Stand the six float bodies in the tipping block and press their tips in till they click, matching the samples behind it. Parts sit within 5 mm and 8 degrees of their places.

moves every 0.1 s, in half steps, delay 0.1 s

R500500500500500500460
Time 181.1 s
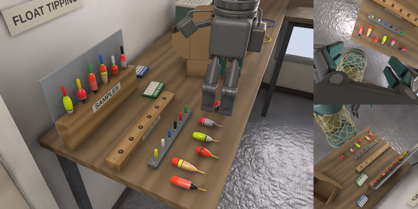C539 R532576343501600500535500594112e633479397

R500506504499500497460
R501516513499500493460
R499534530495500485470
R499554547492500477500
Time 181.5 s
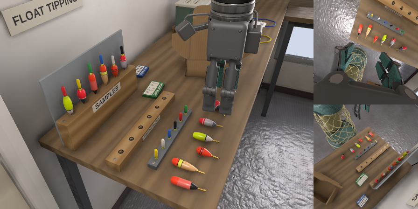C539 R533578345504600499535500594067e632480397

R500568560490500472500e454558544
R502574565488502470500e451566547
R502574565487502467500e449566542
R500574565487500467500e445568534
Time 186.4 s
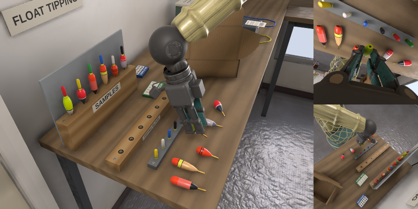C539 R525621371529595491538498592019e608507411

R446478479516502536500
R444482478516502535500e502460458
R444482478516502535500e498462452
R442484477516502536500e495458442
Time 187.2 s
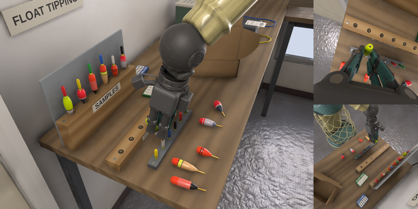C539 R501614361476596514543498590019e606489388

R444490480516504535500e474456367
R447494481516504535500e471470372
R450498484516502535500e469482378
R462508493515502532500e466494385
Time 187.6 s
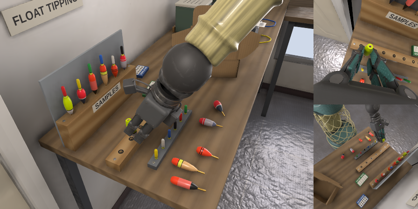C539 R488612356453585525546499589019e601480363

R472520500513502527500e466510424
R480522501509502521500e472520478
R487520506505502515500e480520513
R494514504503500508500
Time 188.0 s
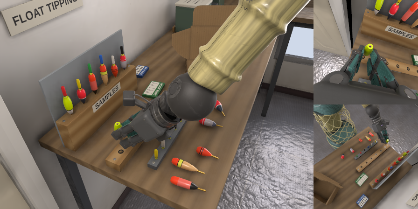C539 R482616356438571533547500588019e594482347

R497508501
R500504500
R502504501
hold
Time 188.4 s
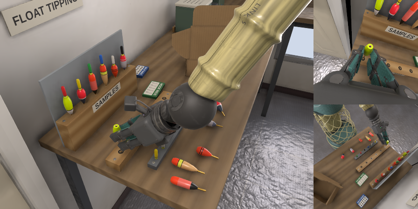C539 R481618356436568534547500588019e592484350

hold
hold
R500504500
R500510500
R501514498499500502500
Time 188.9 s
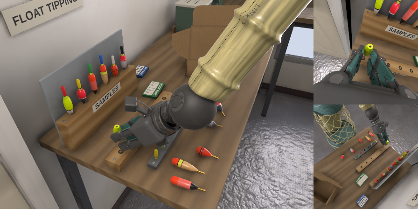C539 R481618356436568534547500588019e592484350

R501514498
R501514498
R500516500
R500518500
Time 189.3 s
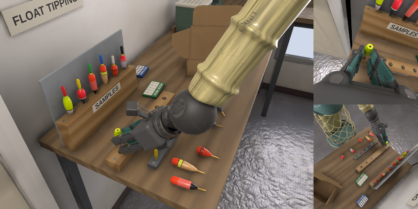C539 R481622356435568534547501588019e590486353

R500518500
R500516500
R500514500
hold
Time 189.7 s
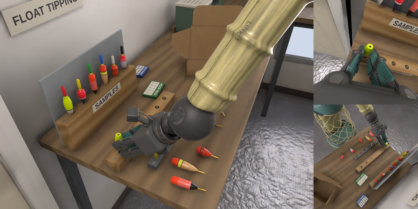C539 R481625356435568534547501588019e588489355

hold
R502502501500500500514
hold
hold
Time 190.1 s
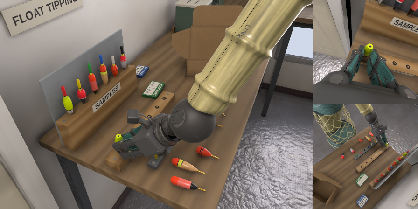C539 R481626356435567534547501588019e587490356

hold
hold
hold
hold
